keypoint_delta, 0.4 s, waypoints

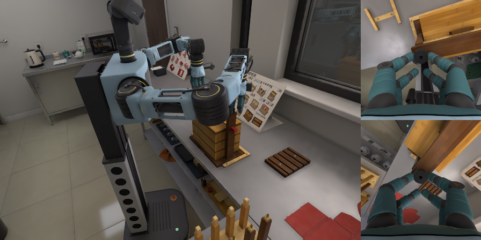R 201 451 748, 0 100 0, 41 0 91, 21, tips 18 -19 131, 19 19 131, -19 8 127, -19 -8 127. L 53 451 972, 0 100 0, 22 0 -98, 22, tips 19 19 131, 19 -19 131, -19 -12 129, -19 13 129. Base. Camera 753, -5 54 84, 100 9 0

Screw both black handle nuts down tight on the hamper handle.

R483500490490499537509499460t500505498i500495498m500505502r500495502 L507501518469499528531499476t499494498i500509497m500501499r500499499 B500500500
